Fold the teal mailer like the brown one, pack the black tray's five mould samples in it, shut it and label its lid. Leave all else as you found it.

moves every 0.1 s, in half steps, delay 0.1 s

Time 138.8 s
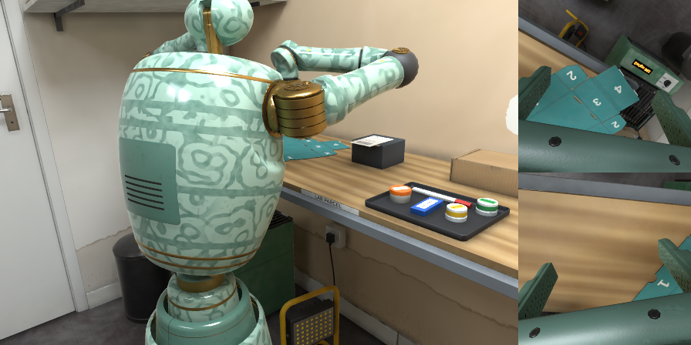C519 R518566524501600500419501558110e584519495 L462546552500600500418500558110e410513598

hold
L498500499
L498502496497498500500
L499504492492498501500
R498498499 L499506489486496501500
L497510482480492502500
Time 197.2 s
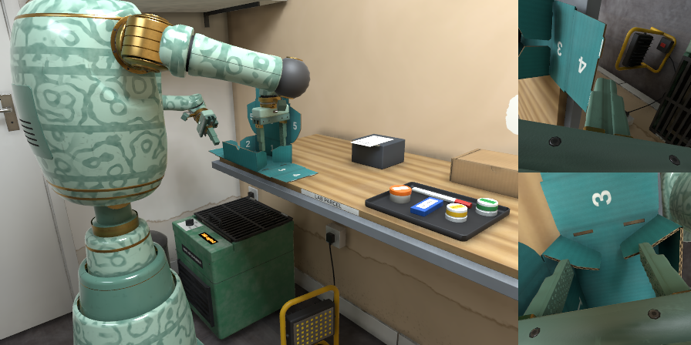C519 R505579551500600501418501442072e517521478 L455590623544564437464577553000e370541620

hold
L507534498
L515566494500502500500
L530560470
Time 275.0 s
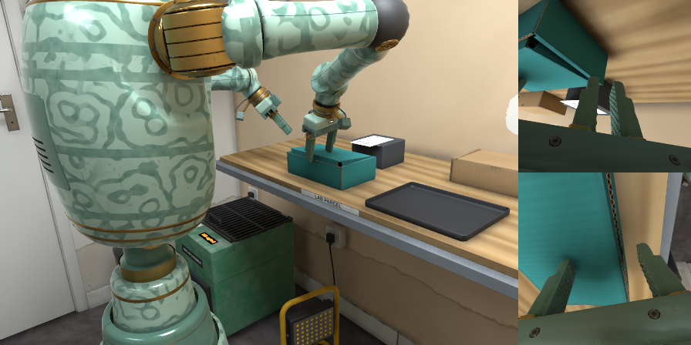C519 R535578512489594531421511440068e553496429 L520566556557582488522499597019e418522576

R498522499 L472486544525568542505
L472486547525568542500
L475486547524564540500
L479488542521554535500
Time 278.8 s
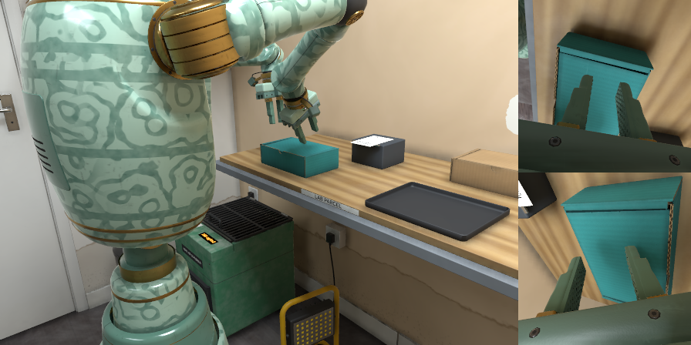C519 R537567530539576552435563457045e543485447 L512562570508599489580500561027e435509574

R604482458538514422500e539618449
R598486469537514424495e519622464
R574502491530514434500e496618486
R551512511525510448500e480602509
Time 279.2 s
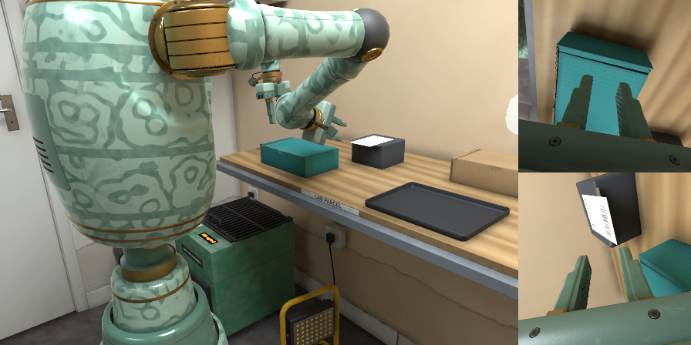C519 R556564524571536561469593481032e548502440 L512563570508599489580500561027e435509574

R527512512513506469500
R510506503505504488500
hold
hold
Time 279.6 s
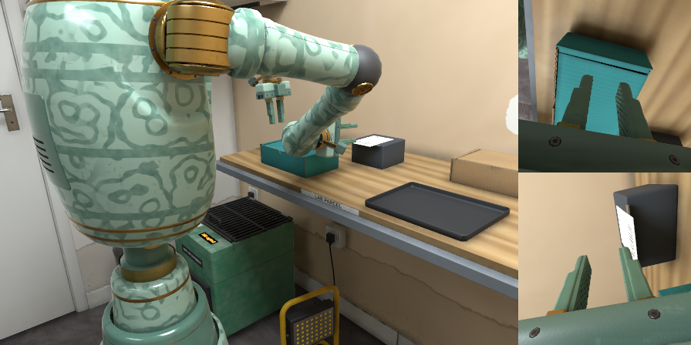C519 R563565526579511560491599494032e546515441 L512563570508599489580500561027e435509574

R511522506
R523544516e485538506
R533548522
R539542525e479534513
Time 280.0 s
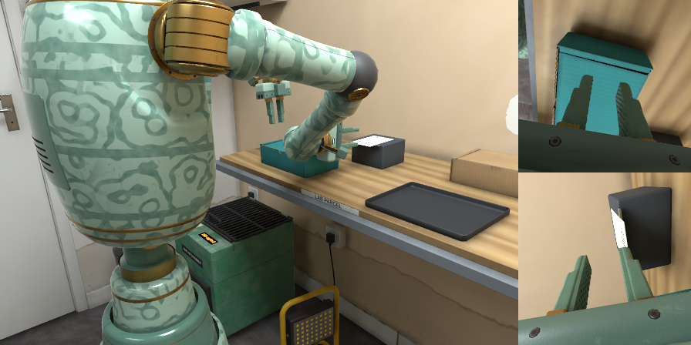C519 R565570528580511560491599494032e544519442 L512563570508599489580500561027e435509574

R540526527e481526513
R535512524
R521502515
R509500505498500499468
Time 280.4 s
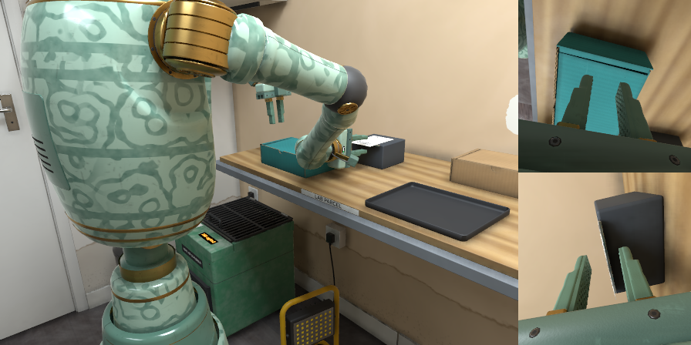C519 R573576534580510560491599494032e540525445 L512563570508599489580500561027e435509574

hold
hold
hold
R497498497
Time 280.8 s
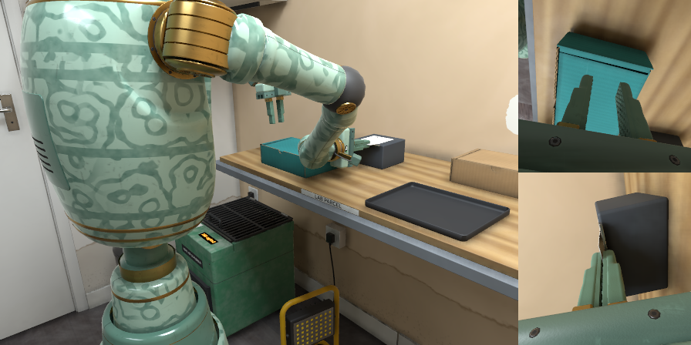C519 R575576534580510559492600494000e540525445 L512563570508599489580500561027e435509574

R488486493
R479470488499496502500
R473458486494482501500
R476454491489464501500
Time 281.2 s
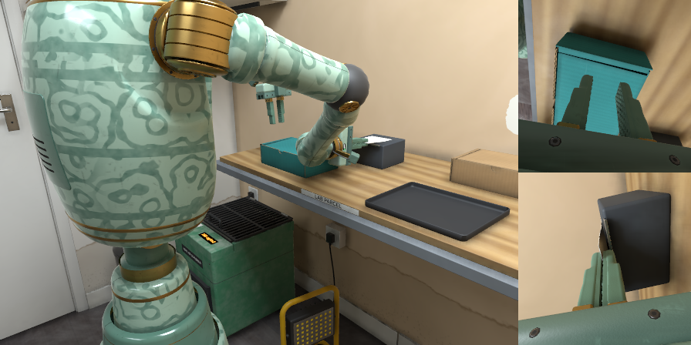C519 R572572533578511561491599493000e544520442 L512563570508599489580500561027e435509574

R474452494485450503500e551428431
R470448496482440503500e548434413
R464448496480434502500e537432417
R459452500480434502500e526436428
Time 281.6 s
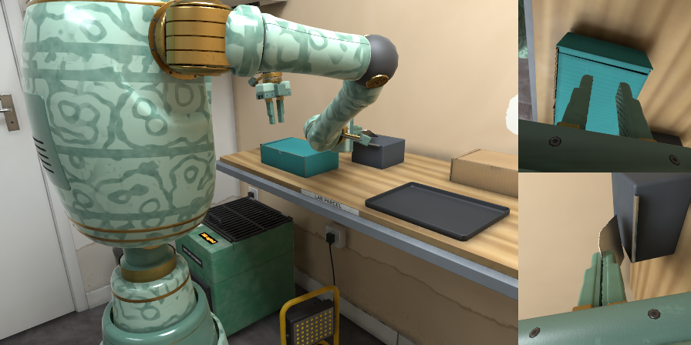C519 R565562532550520584496598479000e553506426 L512563570508599489580500561027e435509574

R450462508480434502500e515448450
R439472517479432503500e508470468
R425490532479432503500
R415508544477432502500
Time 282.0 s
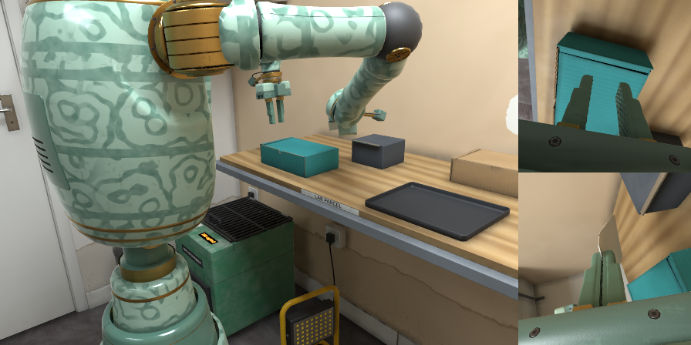C519 R556555533512531594506595468000e555499420 L512563570508599489580500561027e435509574

R413520550476434501500
R418522546477436502500
R422518542482442503500
R430512535485450503500
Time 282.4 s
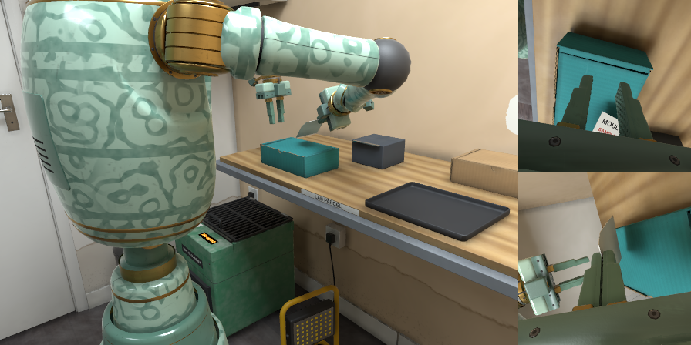C519 R538557543468546583523589460000e552515426 L512563570508599489580500561027e435509574

R455506520492470501500
R482500506
hold
hold
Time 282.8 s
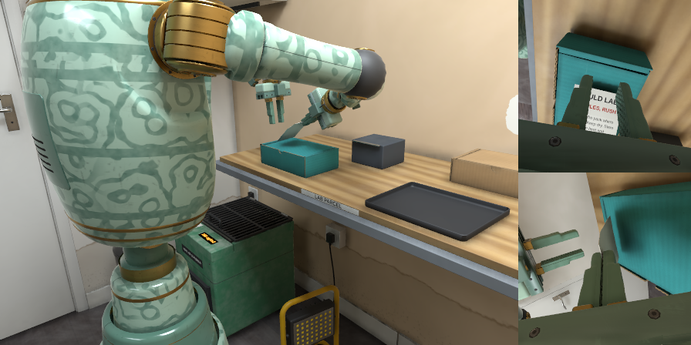C519 R529559547450550571531587461000e547517437 L512563570508599489580500561027e435509574

R501514496497500500500 L515514476
R505528491496500499500 L531528453501502498500
R507536488494500498500 L542540439
R509534486494500498500 L542542439501502498500
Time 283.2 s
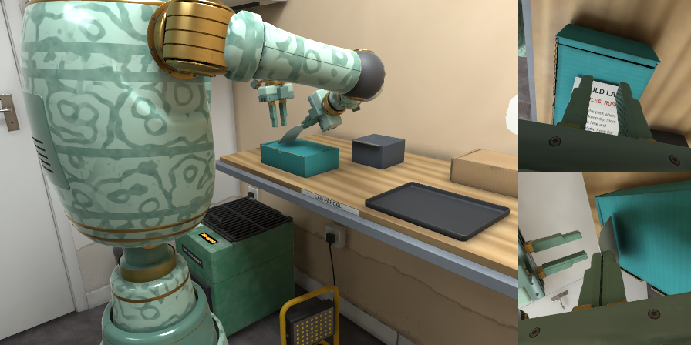C519 R529562547450551570532586460000e547518437 L515566565508599489580500560027e439511572

R506532487493500496500 L531542453
R506528489 L517538473
R505516494497500497500 L507536488
L504532493
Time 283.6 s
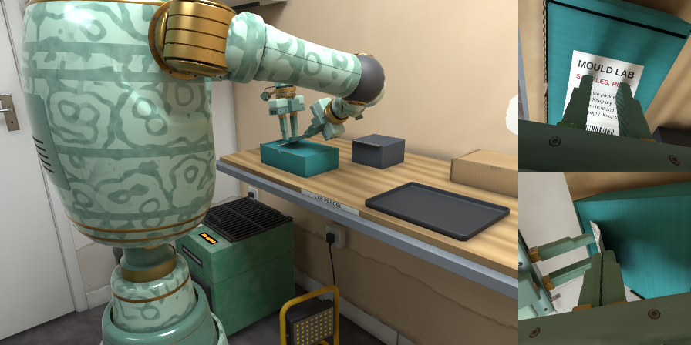C519 R531569544451555568533583456000e546520437 L522575556509599489580499559027e446516567

R498500499 L501520496
R498500499500500500518
hold
R501500498
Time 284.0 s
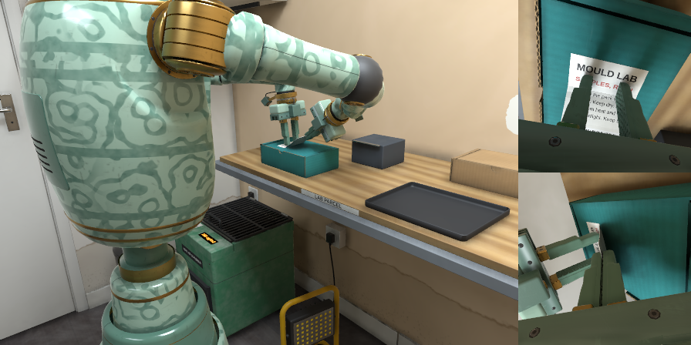C519 R531570544452556567534583456018e546520438 L523577555510599490580498560026e446518566

hold
R503496497
R513486485
R524472465500500500506 L498510499
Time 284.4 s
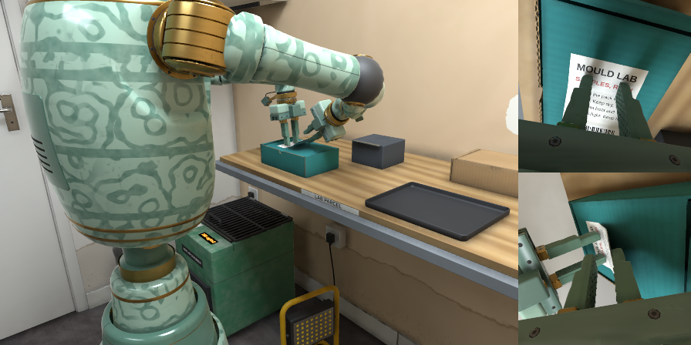C519 R531569543451556567534583456018e547519436 L523577555510599490580498560027e446518566

R524464442 L498498499
R517460423500500500510 L501484496
R508458405 L515472476
R501454392500500500510 L527472458
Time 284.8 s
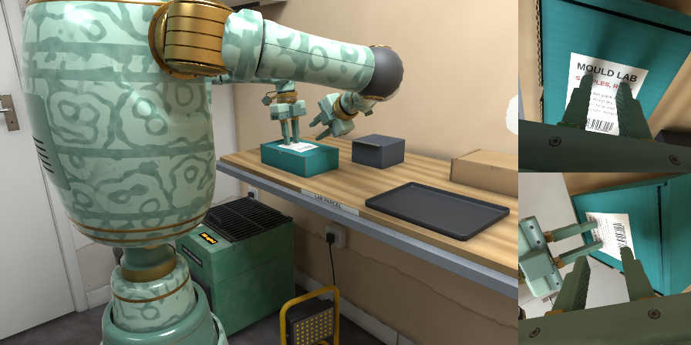C519 R536563533452556567534583455034e552515425 L523577554509599490580499559027e446517567

R500456389 L527494460
R501460392500498503506e507466394 L517516476
R500464409 L506530489
R497472431 L501530496
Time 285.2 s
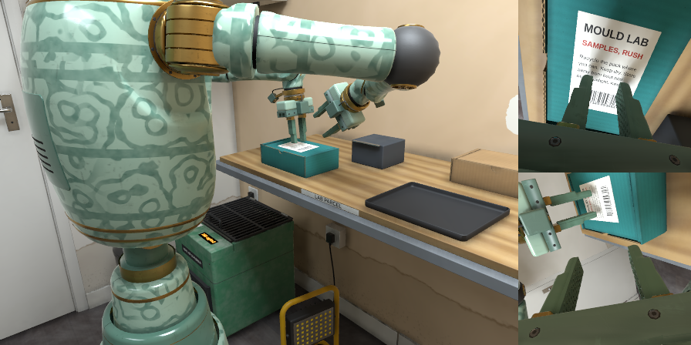C519 R537553507452556568534583455050e556506397 L528576547509599489580499560027e452518562

R496486461 L498518499
L498512499
R502500501 L500498500
L501484496
